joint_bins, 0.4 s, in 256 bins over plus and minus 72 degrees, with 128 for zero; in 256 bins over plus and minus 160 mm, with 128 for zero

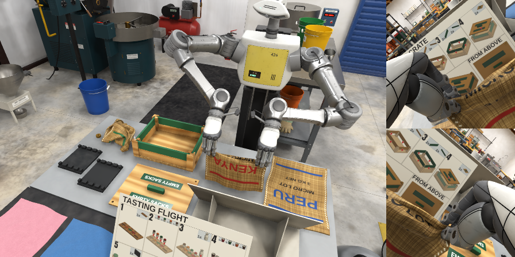R joints 98 50 -114 107 35 -52 109, 743 -118 190, 21 0 -98, 98 1 21, 0, tips 17 41 134, 27 56 136, 6 56 137, -11 51 132. L joints 65 40 -64 105 27 -81 78, 737 83 191, 21 0 -98, -98 -1 -21, 1, tips 16 -38 135, 25 -53 135, 6 -56 138, -11 -52 132. Torso joints 716. Base. Camera 1537 58 918, -76 -25 -60, -33 94 2

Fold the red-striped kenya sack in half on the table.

119 129 127 138 107 117 141 0 128 128 128 128 128 128 128 128 128 128 128 128 118 129 123 138 111 126 137 0 128 128 128 128 128 128 128 128 128 128 128 128 128 128 128 128
